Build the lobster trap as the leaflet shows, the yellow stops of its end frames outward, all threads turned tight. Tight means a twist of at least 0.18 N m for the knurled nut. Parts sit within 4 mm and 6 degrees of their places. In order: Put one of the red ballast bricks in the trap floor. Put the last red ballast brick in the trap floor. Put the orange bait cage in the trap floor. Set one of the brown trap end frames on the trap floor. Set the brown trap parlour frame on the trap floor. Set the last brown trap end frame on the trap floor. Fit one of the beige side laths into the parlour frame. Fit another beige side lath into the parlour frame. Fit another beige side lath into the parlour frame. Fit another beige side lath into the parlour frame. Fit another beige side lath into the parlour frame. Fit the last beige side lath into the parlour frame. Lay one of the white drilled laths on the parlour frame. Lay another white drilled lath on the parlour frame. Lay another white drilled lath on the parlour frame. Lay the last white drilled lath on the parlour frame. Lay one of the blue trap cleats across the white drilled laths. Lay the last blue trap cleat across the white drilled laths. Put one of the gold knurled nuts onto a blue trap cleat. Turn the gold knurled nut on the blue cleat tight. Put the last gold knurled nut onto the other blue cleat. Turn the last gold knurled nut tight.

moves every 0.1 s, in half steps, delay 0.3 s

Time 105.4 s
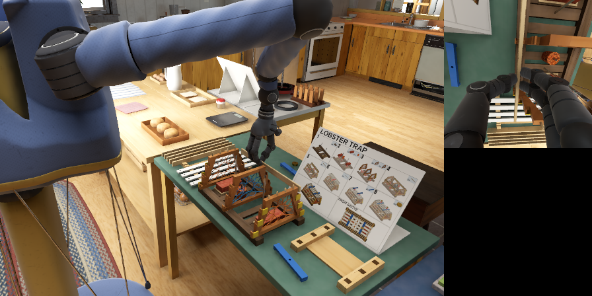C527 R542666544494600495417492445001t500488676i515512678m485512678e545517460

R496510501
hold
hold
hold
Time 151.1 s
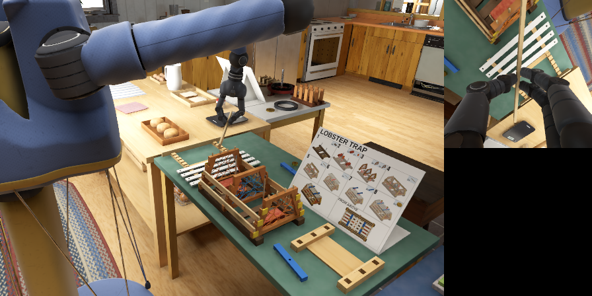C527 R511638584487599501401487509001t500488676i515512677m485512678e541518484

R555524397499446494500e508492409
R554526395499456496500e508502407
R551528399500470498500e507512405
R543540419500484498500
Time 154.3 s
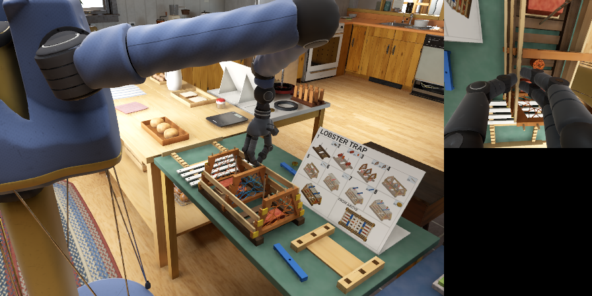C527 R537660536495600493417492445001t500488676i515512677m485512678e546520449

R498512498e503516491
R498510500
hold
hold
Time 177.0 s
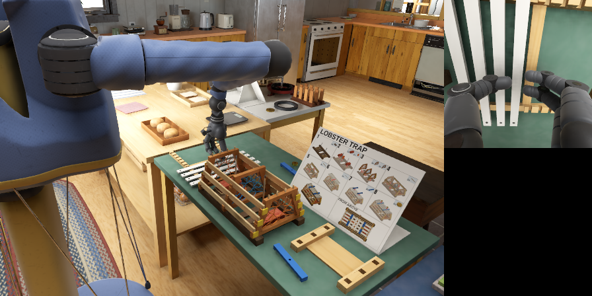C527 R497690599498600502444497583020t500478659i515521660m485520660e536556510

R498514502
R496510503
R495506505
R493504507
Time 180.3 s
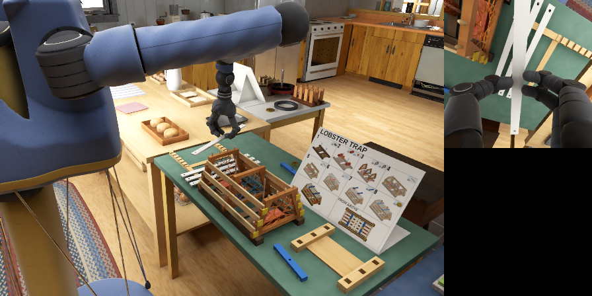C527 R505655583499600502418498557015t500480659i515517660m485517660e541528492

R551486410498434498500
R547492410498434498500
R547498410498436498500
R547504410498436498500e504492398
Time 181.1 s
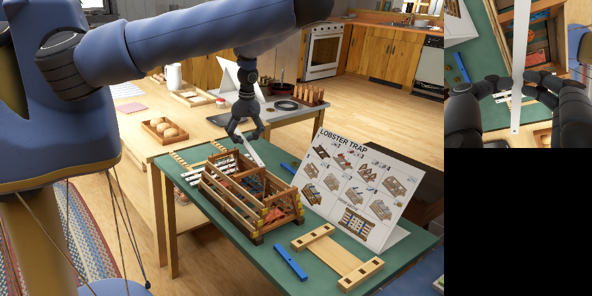C527 R526646546499600500405499470015t500480659i515517660m485517660e543511455

R527518448
R512508474
R501502494500500500500
hold
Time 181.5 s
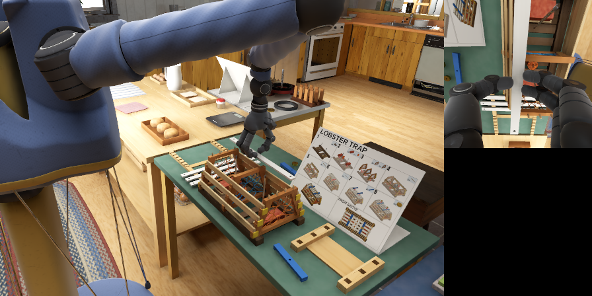C527 R536651529499600500416500446015t500480659i515517660m485517660e543511438

hold
hold
hold
R498506500
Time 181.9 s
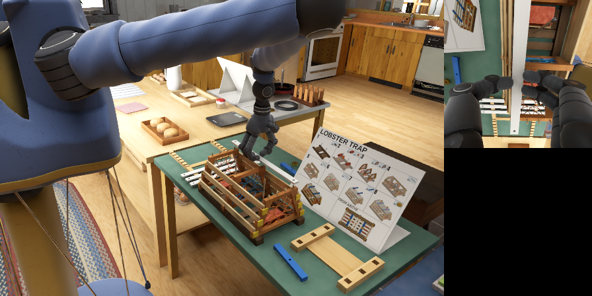C527 R537652527499600500416499446015t500480659i515517660m485517660e543512434

R498514498498498500500
R496514499
R496510501
R496508503
R496508503
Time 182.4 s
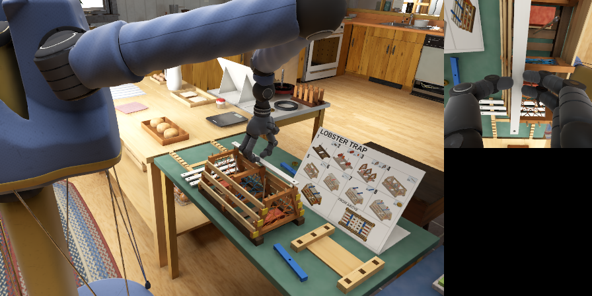C527 R537654526499600500416499445015t500480659i515517660m485517660e543513434

R496508501
R496508501
R496512501e503514491
R496514503
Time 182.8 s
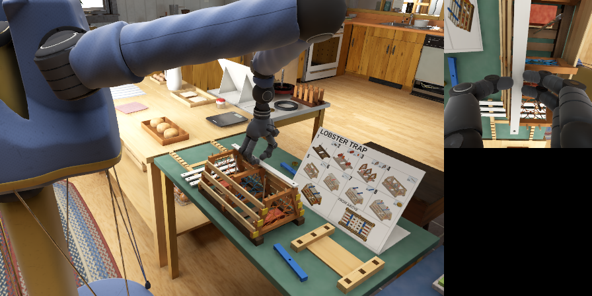C527 R537656527499600499416499445015t500480659i515517660m485517660e543515435

R496510503
hold
hold
hold
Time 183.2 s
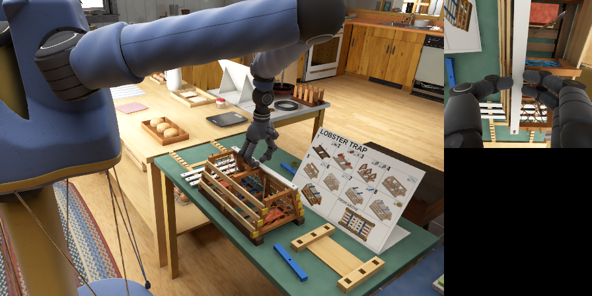C527 R537658526499600499416499445015t500480659i515517660m485517660e544515436

hold
Rt500504498i500498499m500497499
Rt500499500i500499500m500499500
Rt500498500i500502500m500502500
Rt500497500i500503500m500503500
hold
Rt500499500i500502500m500502500
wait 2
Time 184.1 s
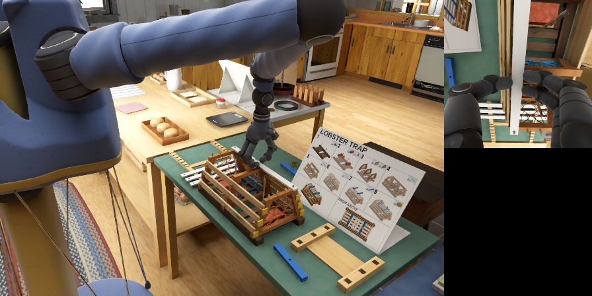C527 R537659527499600499416499445016t500479659i515518660m485518660e544516436

Rt500501500
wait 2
R495478507
R491458516500504500500
R477456541500522500500
R463470564500544500500e503502542
R454482581498560500500
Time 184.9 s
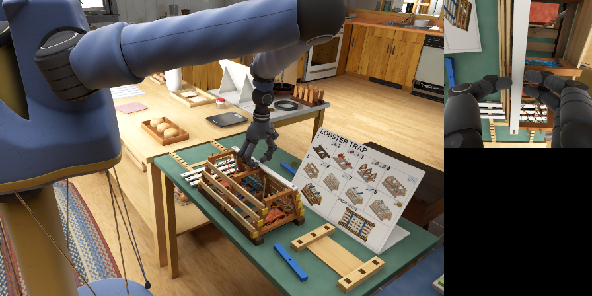C527 R537657527499600499416499445020t500478659i515520660m485520660e544515436

R452486586498566500500
R452494584500568500500
R452498582500568500500e507530560
R452504582500568500500e505532564
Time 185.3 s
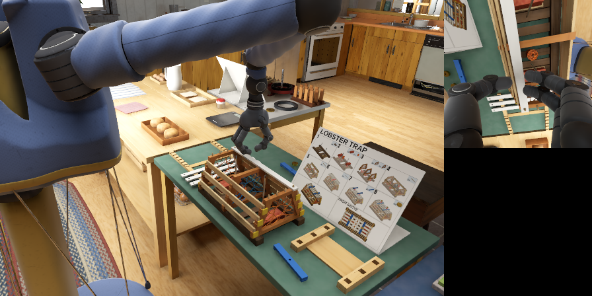C527 R532650536499600500406499465020t500478659i515520660m485520660e544512446

R452506586500568500500e504540566
R452516586502568502500e501548565
R452526584502568500500
R453542579502566500500
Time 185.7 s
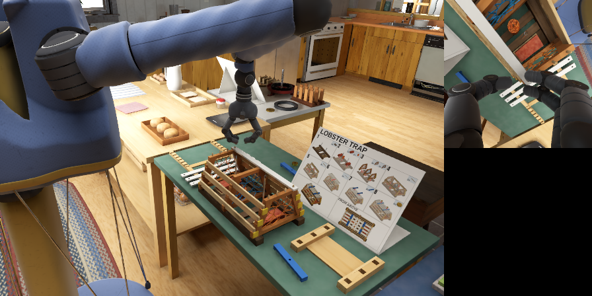C527 R521649556499600499402499520020t500478659i515520660m485520660e544516464

R455558577502562500500
R461582568502550500500e496586560
R465600557502536500500e495590552
R470610546502518500500e495594540
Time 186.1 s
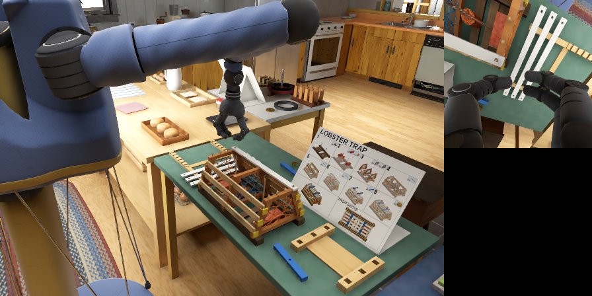C527 R511655574498600500424498565020t500478659i515520660m485520660e543526481

R476610537502506500500
R481592530
R487564521e495552515
R492536510
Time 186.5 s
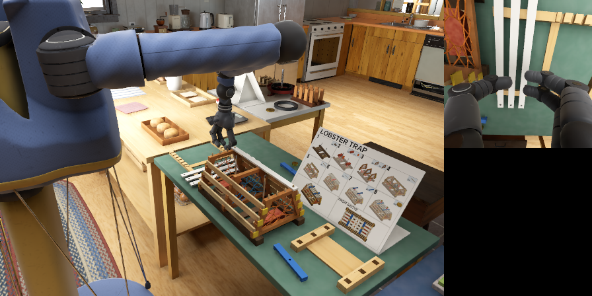C527 R504675586498600501444498583020t500478659i515520660m485520660e541543497

hold
R496504499
R498498500
hold
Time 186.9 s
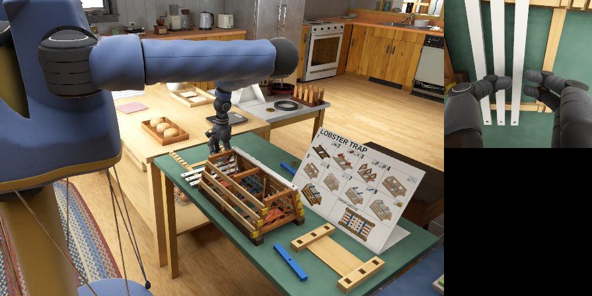C527 R502689591498600501445498583020t500478659i515520660m485520660e539554503

hold
hold
R498510502
R498518502
R498522502
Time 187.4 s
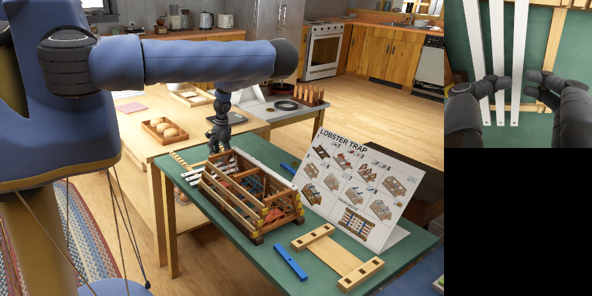C527 R502690591498600502445497583020t500478659i515520660m485520660e539554503

R498518502
R498514500
R496510501
R494508503
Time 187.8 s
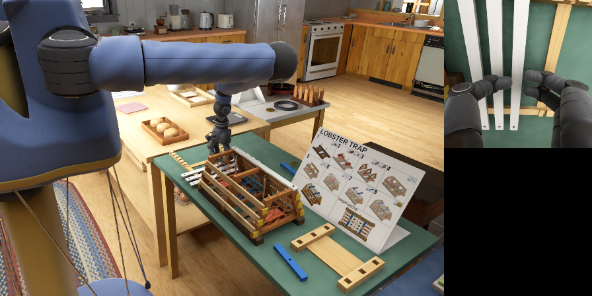C527 R502693592498600502445498583020t500478659i515520660m485520660e539556503

R493504505
R493502507
R493502507
R494502503500498500500t500499500
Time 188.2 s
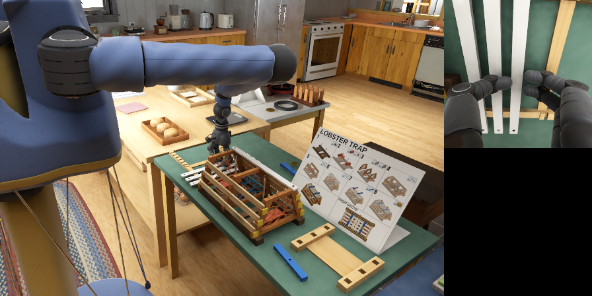C527 R502695592498600502445498583020t500478659i515520660m485520660e538558504

hold
hold
Rt500504500i500496500m500496500
Rt500505500i500495500m500495500
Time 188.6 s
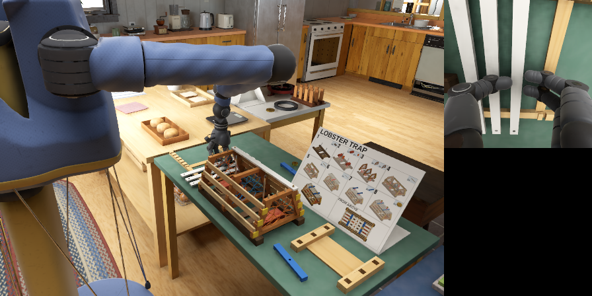C527 R501695593498600502444498583020t500478658i515520660m485520660e538559505

Ri500495500m500495500
Rt500499500i500499500m500499500
Rt500502498i500498498m500498498
hold
Rt500504498i500497499m500497499
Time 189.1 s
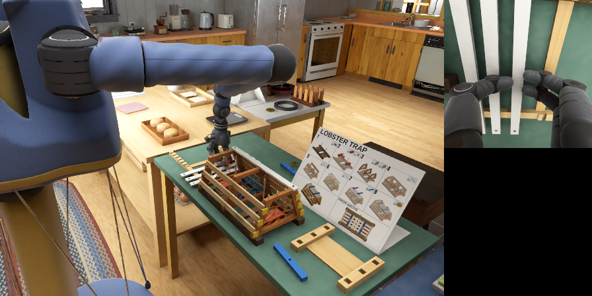C527 R501695593498600502444498583015t500480659i515518661m485518661e538558505

hold
Rt500504498i500496499
Rt500505497m500496498
hold
R498498502
R498486500t500506497i500495498m500495498
R499468496
R504444487500496500500e515464469
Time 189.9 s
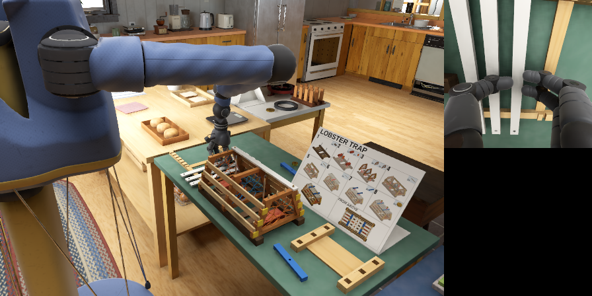C527 R501695593498600502444497583015t500480658i515517660m485517660e538559504

R508424476500492500500
R512404467498482500500e518428450
R514390463498472500500e518414440
R515386461498468500500e513412439
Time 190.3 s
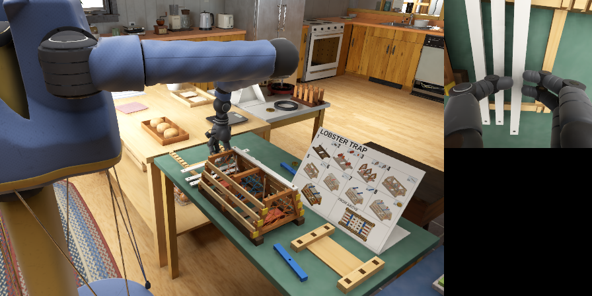C527 R502687591498600502442497582015t500480659i515517660m485517660e539554502

R515388459498468500500e512416431
R517390456498464500500e509418427
R519402448498460500500e506426422
R525434435498450500500e509444411
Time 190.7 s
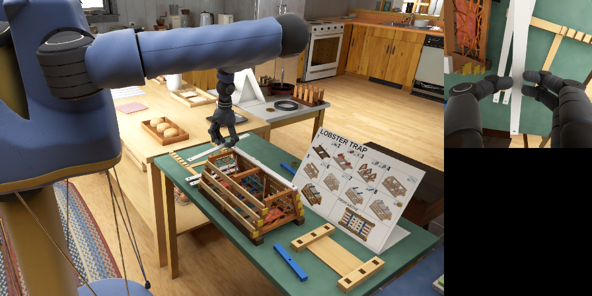C527 R505667583498600502430498571015t500480659i515517660m485517660e542536493

R531468421498440500500e510464407
R533486413498434498500
R534488415498434498500
R532494415498434500500
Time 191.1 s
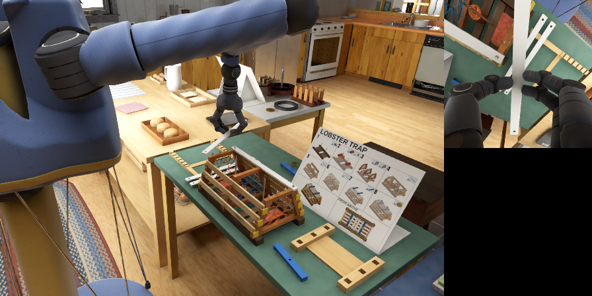C527 R511647569498600501409498542015t500480659i515517660m485517660e542518479

R532496415500434500500e502486398
R533500413500434498500
R534502415500436498500
R531516413498442498500
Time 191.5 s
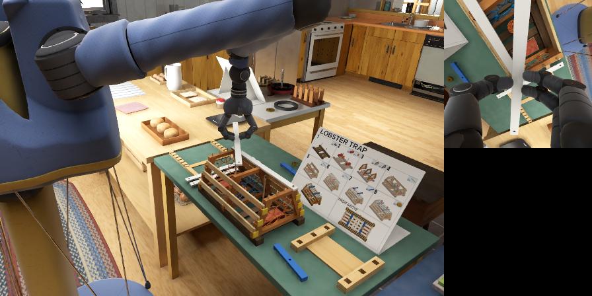C527 R518645551499600500400499494015t500480659i515517660m485517660e543512461

R532528415498454500500e499518405
R526528430498474500500
R519522448
R507512472
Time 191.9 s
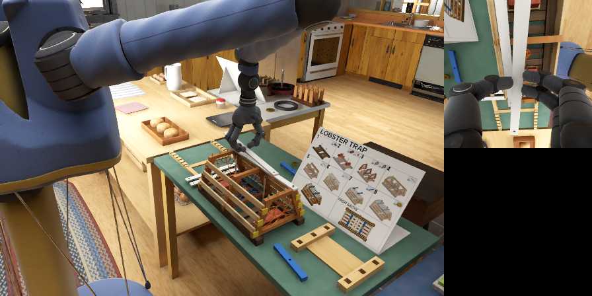C527 R526648532499600500413500451015t500480659i515517660m485517660e543510442

R501502492500500498500
hold
hold
R496500503
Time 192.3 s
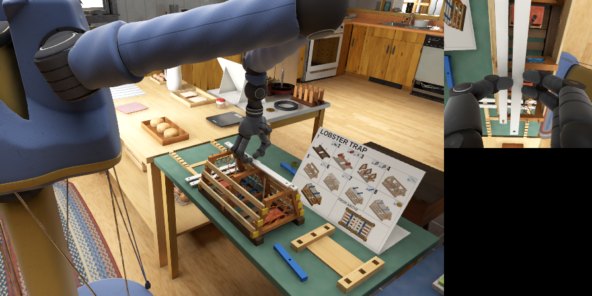C527 R530652522499600500417499445015t500480659i515517660m485517660e542512431

hold
hold
hold
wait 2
R496498503
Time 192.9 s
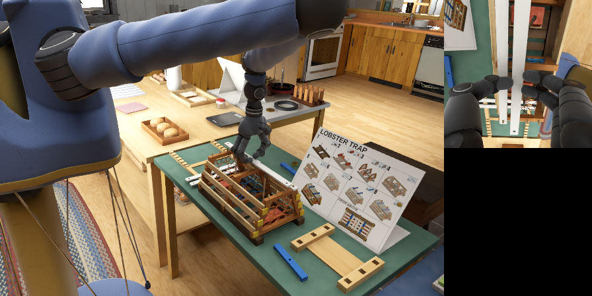C527 R530652522500600500417500445015t500480659i515517660m485517660e542512431

R497498505
hold
R496498503
hold
R496500501
R494508499498500500500
R491514497
R494514499
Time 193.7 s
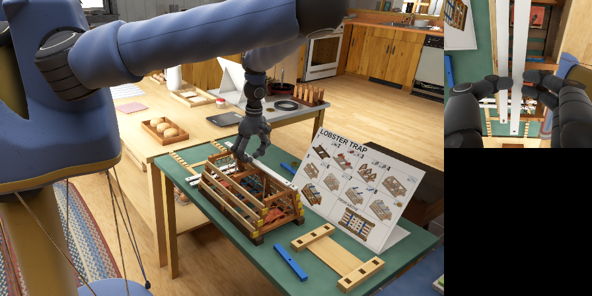C527 R530651522500600500417500445015t500480659i515517660m485517660e542512431

R496510499
R496508501
R496508501
R496510501502500498500
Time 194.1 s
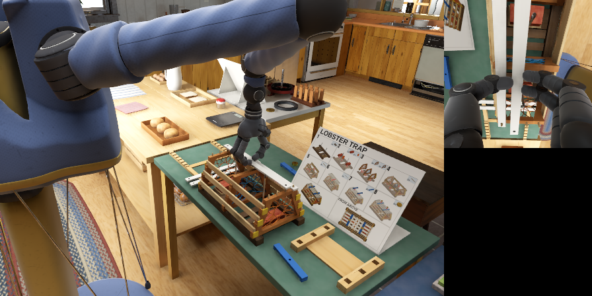C527 R529654522500600499417499445015t500480659i515517660m485517660e543513432

R496510501503500495500
R496512501505500493500
R496512501505500491500
R496508501503500493500
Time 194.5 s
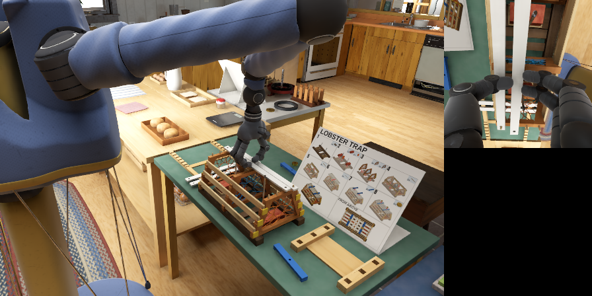C527 R529656522500600500417500445015t500480659i515517660m485517660e543515432

hold
hold
Rt500507496
hold
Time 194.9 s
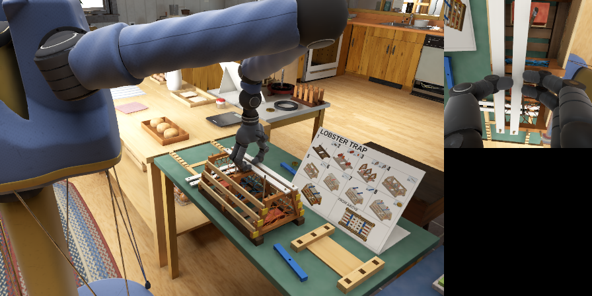C527 R529658522505600503417506445015t500480659i515517660m485517660e543517431

hold
Rt500504498i500497499m500498499
Rt500499500i500499500m500499500
Rt500498500i500502500m500502500
Rt500497500i500503500m500503500
Rt500498500i500504500m500504500
Rm500502500
hold
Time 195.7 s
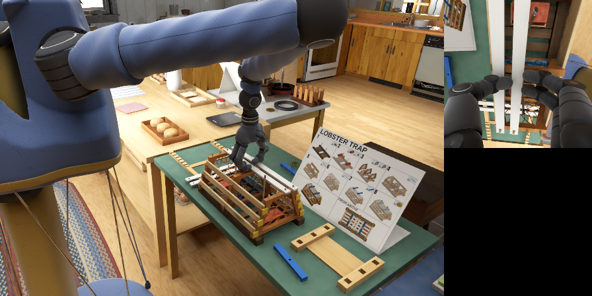C527 R529658522505600503417506445016t500479659i515518660m485518660e543517431

hold
R496474503t500501500e494490479
R495448507500502500500e490472475
R490428522500512500500e488464490
R483428542500524500500e492468514
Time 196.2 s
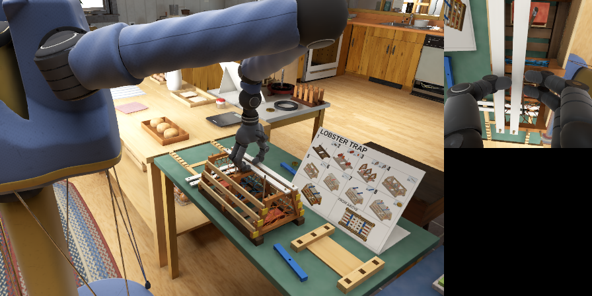C527 R529658522505600503417506445021t500477659i515521660m485520660e543517431

R477440565498542502500e499478541
R471458578499560504500e503492562
R470480583499568504500
R468496583499568504500
